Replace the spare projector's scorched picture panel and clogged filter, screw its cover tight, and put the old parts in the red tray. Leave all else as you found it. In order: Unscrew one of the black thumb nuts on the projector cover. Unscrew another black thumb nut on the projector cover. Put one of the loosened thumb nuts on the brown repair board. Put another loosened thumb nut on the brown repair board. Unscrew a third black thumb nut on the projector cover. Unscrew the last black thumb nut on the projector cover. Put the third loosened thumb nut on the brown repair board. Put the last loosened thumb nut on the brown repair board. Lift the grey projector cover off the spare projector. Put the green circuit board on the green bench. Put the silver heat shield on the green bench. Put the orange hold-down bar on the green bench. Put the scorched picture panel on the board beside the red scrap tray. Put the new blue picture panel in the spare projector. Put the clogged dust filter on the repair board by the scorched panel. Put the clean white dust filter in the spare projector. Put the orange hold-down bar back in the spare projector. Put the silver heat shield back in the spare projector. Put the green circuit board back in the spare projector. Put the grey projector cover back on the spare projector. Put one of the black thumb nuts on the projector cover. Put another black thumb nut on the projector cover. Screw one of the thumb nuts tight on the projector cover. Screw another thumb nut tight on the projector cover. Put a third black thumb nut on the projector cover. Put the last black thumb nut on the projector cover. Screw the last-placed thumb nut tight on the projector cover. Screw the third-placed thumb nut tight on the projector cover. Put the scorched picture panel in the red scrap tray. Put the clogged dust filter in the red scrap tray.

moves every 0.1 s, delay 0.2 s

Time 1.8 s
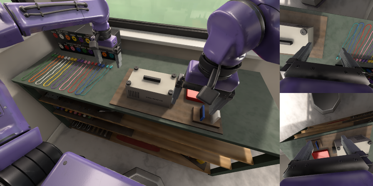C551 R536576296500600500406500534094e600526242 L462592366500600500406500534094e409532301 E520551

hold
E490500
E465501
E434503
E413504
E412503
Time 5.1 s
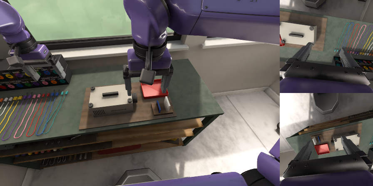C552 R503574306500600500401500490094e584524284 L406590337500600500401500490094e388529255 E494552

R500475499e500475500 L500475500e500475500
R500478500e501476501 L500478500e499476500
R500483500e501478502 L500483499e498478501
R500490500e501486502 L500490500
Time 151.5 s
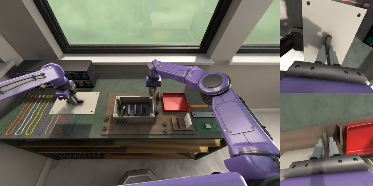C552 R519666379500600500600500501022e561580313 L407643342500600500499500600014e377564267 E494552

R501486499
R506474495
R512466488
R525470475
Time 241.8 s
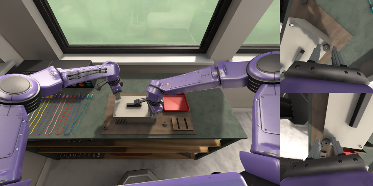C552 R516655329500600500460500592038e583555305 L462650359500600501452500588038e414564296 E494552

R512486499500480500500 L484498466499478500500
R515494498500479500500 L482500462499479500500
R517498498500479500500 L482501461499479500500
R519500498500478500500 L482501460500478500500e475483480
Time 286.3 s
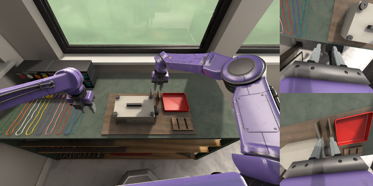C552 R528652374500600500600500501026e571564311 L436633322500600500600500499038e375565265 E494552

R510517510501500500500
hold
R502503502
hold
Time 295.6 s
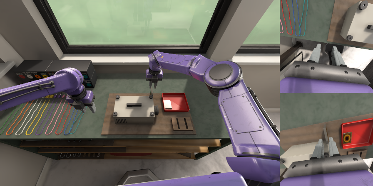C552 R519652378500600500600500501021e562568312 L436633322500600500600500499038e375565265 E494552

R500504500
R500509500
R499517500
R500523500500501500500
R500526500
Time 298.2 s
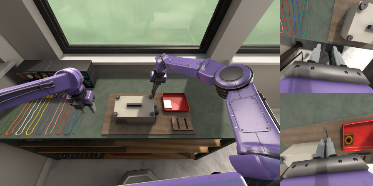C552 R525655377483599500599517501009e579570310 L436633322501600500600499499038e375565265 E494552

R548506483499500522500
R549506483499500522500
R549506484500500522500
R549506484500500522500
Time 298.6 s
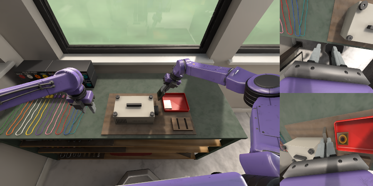C552 R540656372458591500591542501009e600576300 L436633322501600500600499499038e375565265 E494552

R549506484500500522500
R546505485500500521500
R541504486500500519500
R531502489500500514497
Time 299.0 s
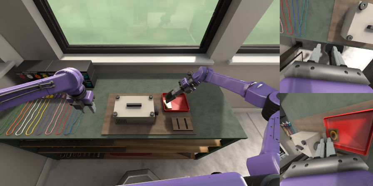C552 R557658366436577500577564501009e611583290 L436633322501600500600499499038e375565265 E494552

R521501493500500510497
R511501496500500505497
R505501498500500502497
R501500500500500501497
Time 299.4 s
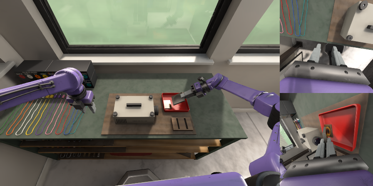C552 R568659363424565500565576501009e613587287 L435633322500600500600500499038e375565265 E494552

R500500500500500500497
R499500500500500500497
R500500500500500500497
R500499500500500500497
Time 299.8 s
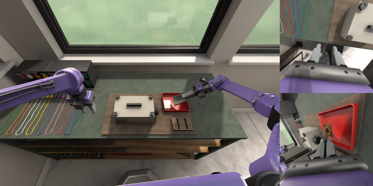C552 R568659362423564500564577501009e613587287 L436633322500600500600500499038e375565265 E494552

R500499500500500500497
R500500500500500500497
R500500500500500500497
R500500500500500500497
R500500500500500500497
R500501500500500500497
R500506499500500500497
R501512499500500500497
R501518499500500500497
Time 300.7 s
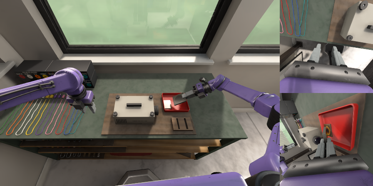C552 R568660362423564500564577501009e613587287 L436633322500600500600500499038e375565265 E494552

R501521500500500500497
R501521500500500500497
R500518500500500500497
R500511500500500499497
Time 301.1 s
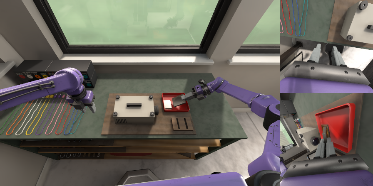C552 R569666362423564500564577500009e611590289 L436633322500600500600500499038e375565265 E494552

R500505500500500499497
R500501500500500500497
R500500500500500500497
R500500500500500500497
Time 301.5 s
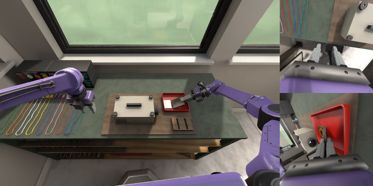C552 R569669362423564500564577501009e610592290 L436633322500600500600500499038e375565265 E494552

R500500500500500500497
R500500499500500500509
hold
hold
hold
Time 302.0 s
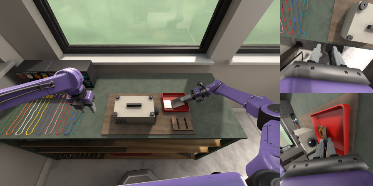C552 R569670362423564500564577500018e610592290 L436633322500600500600500499038e375565265 E494552

R502500500
R507502500
R512502500
R516501500
R518492500
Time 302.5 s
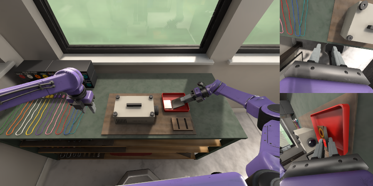C552 R570670362423564500564577500018e610592290 L436633322500600500600500499038e375565265 E494552

R518481500500500499500
R516469500501500495509
R513462500500500488500
R511456500500500481508
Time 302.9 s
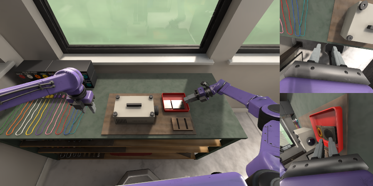C552 R576666362424565500565576500021e612589288 L436633322500600500600500499038e375565265 E494552

R511450500500500478500
R511448500500500477507
R511449500500500478500
R510457500500500481500
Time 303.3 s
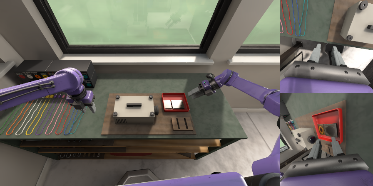C552 R580651362439579500579561501042e618577283 L436633322500600500600500499038e375565265 E494552

R508468500500500486500
R505481500499500491500
hold
R500497500499499499503
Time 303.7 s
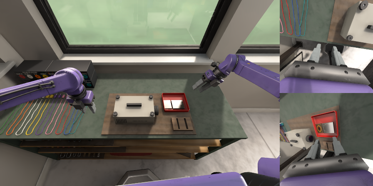C552 R584637362457590501590543501042e619571281 L436633322500600500600500499038e375565265 E494552

hold
hold
R500500500500500500500
hold
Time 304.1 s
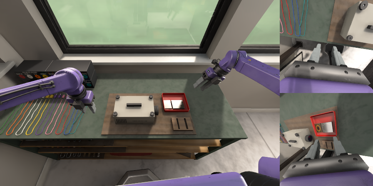C552 R584636362459591500591541501045e619570281 L436633322500600500600500499038e375565265 E494552

hold
hold
hold
hold
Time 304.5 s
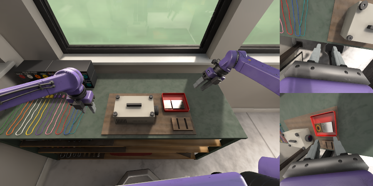C552 R584636362459591500591541501045e619570281 L436633322500600500600500499038e375565265 E494552

hold
hold
hold
hold
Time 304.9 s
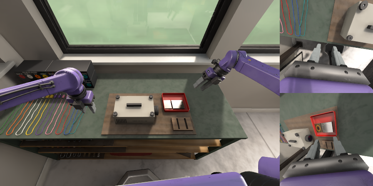C552 R584636362459591500591541501045e619570281 L436633322500600500600500499038e375565265 E494552

done
